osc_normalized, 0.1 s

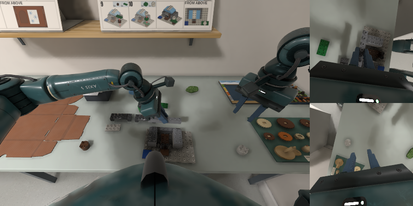R 357 -290 157, 1 -1 -100, 78 63 0, 35. L 388 -37 90, -4 -49 -87, -100 7 0, 14. Base. Head 0 46. Camera 110 0 459, 70 0 -72, 0 -100 0

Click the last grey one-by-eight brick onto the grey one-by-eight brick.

[0.000, 0.000, 0.000, 0.000, 0.000, 0.000, 0.36, -0.010, -0.007, -0.013, -0.004, -0.004, -0.003, 1.00, 0.000, 0.000, 0.000, 0.000, 0.000]
